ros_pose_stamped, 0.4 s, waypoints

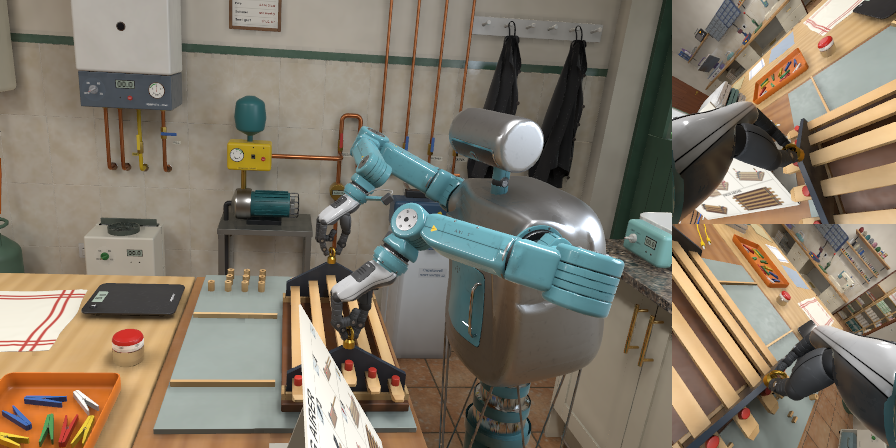R 467 -96 1030, 0 1 -100, 98 21 0, 6, tips 15 32 125, 16 62 125, 7 43 75. L 499 304 1027, -1 0 -100, -97 -23 1, 0, tips 15 -38 125, 16 -56 126, 6 -43 75. Base. Camera 699 1169 1516, -18 -93 -31, -98 17 6
right_pose: {position: {x: 0.4666, y: -0.0964, z: 1.0303}, orientation: {x: -0.630, y: -0.777, z: -0.003, w: 0.003}}
right_gripper: {position: 0.0056}
right_thumb: {thumb_x: 0.0151, thumb_y: 0.0319, thumb_z: 0.1246}
right_index: {index_x: 0.0155, index_y: 0.0617, index_z: 0.1252}
right_middle: {middle_x: 0.0066, middle_y: 0.0433, middle_z: 0.0745}
left_pose: {position: {x: 0.4989, y: 0.3035, z: 1.0268}, orientation: {x: 0.783, y: -0.622, z: -0.002, w: 0.004}}
left_gripper: {position: 0.0000}
left_thumb: {thumb_x: 0.0153, thumb_y: -0.0380, thumb_z: 0.1250}
left_index: {index_x: 0.0162, index_y: -0.0564, index_z: 0.1259}
left_middle: {middle_x: 0.0058, middle_y: -0.0433, middle_z: 0.0746}
base: {forward: 0.0000, left: 0.0000, turn_left: 0.000}

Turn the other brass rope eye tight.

right_pose: {position: {x: 0.4668, y: -0.0961, z: 1.0409}, orientation: {x: -0.630, y: -0.777, z: -0.003, w: 0.003}}
right_thumb: {thumb_x: 0.0153, thumb_y: 0.0323, thumb_z: 0.1246}
right_index: {index_x: 0.0150, index_y: 0.0616, index_z: 0.1253}
right_middle: {middle_x: 0.0066, middle_y: 0.0432, middle_z: 0.0741}
left_pose: {position: {x: 0.4995, y: 0.3041, z: 1.0264}, orientation: {x: 0.754, y: -0.657, z: -0.002, w: 0.004}}
left_thumb: {thumb_x: 0.0154, thumb_y: -0.0482, thumb_z: 0.1217}
left_index: {index_x: 0.0176, index_y: -0.0459, index_z: 0.1233}
left_middle: {middle_x: 0.0058, middle_y: -0.0433, middle_z: 0.0720}
